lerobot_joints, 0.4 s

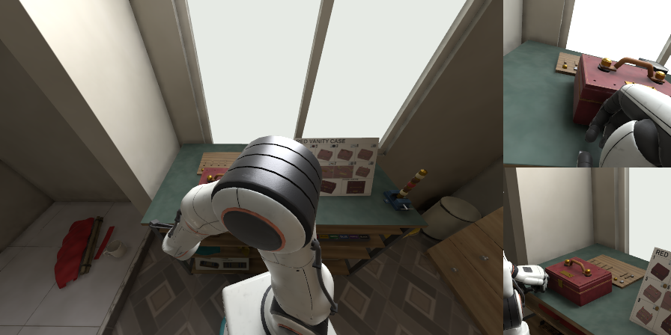R joints -49 10 140 -100 51 152, 485 241 17, 33 18 -93, 78 -61 16, 6, tips 24 47 154, 25 87 157, 9 62 105, -14 57 93, -30 55 85. Torso joints 496. Base. Camera 20 133 708, 70 -22 -67, -30 -95 0
{"j1.pos": -48.9, "j2.pos": 10.3, "j3.pos": 139.7, "j4.pos": -99.7, "j5.pos": 51.4, "j6.pos": 152.5, "grip.pos": 5, "thumb_x.pos": 24.3, "thumb_y.pos": 47.1, "thumb_z.pos": 154.4, "index_x.pos": 25.4, "index_y.pos": 87.3, "index_z.pos": 156.8, "middle_x.pos": 8.5, "middle_y.pos": 61.9, "middle_z.pos": 105.3, "ring_x.pos": -13.7, "ring_y.pos": 56.5, "ring_z.pos": 93.4, "little_x.pos": -30.2, "little_y.pos": 55.4, "little_z.pos": 84.6, "t1.pos": 495.7, "forward.pos": 0.0, "left.pos": 0.0, "turn_left.pos": 0.0}

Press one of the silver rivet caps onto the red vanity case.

{"j1.pos": -48.8, "j2.pos": 12.1, "j3.pos": 139.7, "j4.pos": -101.7, "j5.pos": 51.2, "j6.pos": 155.3, "grip.pos": 5, "thumb_x.pos": 24.3, "thumb_y.pos": 47.5, "thumb_z.pos": 154.9, "index_x.pos": 25.7, "index_y.pos": 87.2, "index_z.pos": 156.7, "middle_x.pos": 8.4, "middle_y.pos": 62.2, "middle_z.pos": 105.5, "ring_x.pos": -13.7, "ring_y.pos": 56.6, "ring_z.pos": 93.4, "little_x.pos": -30.3, "little_y.pos": 56.0, "little_z.pos": 84.2, "t1.pos": 495.8, "forward.pos": 0.0, "left.pos": 0.0, "turn_left.pos": 0.0}
